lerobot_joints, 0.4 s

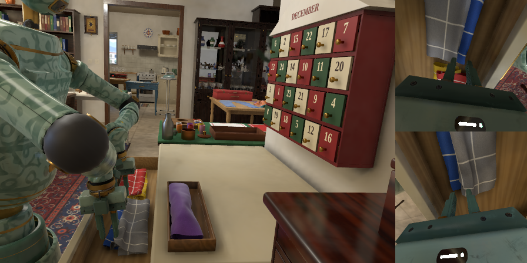R joints 84 37 -118 127 68 -86 38, 362 -145 677, 13 0 -99, 99 1 13, 24. L joints 72 34 -105 125 71 -97 38, 360 107 676, 13 -1 -99, -99 1 -13, 24. Torso joints 224. Base. Camera 492 -848 1118, 13 97 -21, 99 -12 6
{"right_j1.pos": 83.9, "right_j2.pos": 37.1, "right_j3.pos": -118.1, "right_j4.pos": 127.2, "right_j5.pos": 67.7, "right_j6.pos": -85.9, "right_j7.pos": 38.4, "right_grip.pos": 22, "left_j1.pos": 72.2, "left_j2.pos": 33.7, "left_j3.pos": -105.1, "left_j4.pos": 124.5, "left_j5.pos": 70.6, "left_j6.pos": -96.9, "left_j7.pos": 38.3, "left_grip.pos": 22, "t1.pos": 224.3, "forward.pos": 0.0, "left.pos": 0.0, "turn_left.pos": 0.0}

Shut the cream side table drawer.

{"right_j1.pos": 92.5, "right_j2.pos": 38.3, "right_j3.pos": -115.7, "right_j4.pos": 130.7, "right_j5.pos": 84.3, "right_j6.pos": -86.5, "right_j7.pos": 34.5, "right_grip.pos": 22, "left_j1.pos": 80.1, "left_j2.pos": 34.5, "left_j3.pos": -102.2, "left_j4.pos": 128.1, "left_j5.pos": 87.5, "left_j6.pos": -98.9, "left_j7.pos": 37.7, "left_grip.pos": 22, "t1.pos": 224.4, "forward.pos": -0.1, "left.pos": 0.0, "turn_left.pos": 0.0}
